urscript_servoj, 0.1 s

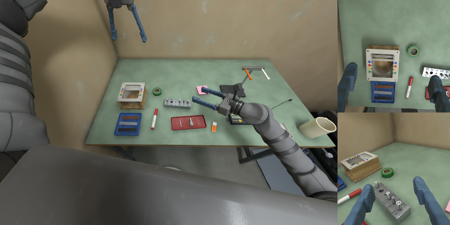R joints 14 45 -29 122 -114 40 -39, 505 -71 148, 48 84 -25, 87 -50 0, 70. L joints 111 38 -94 71 150 -130 84, 614 293 336, 0 0 -100, 6 -100 0, 124. Camera 89 13 593, 53 10 -84, 18 -98 0
servoj([0.2512, 0.7802, -0.5038, 2.1357, -1.9872, 0.7012, -0.6771]) # right
rq_move(112) # right
servoj([1.9304, 0.6678, -1.6441, 1.2315, 2.6095, -2.2687, 1.4597]) # left
rq_move(0) # left

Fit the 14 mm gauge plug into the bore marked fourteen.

halt
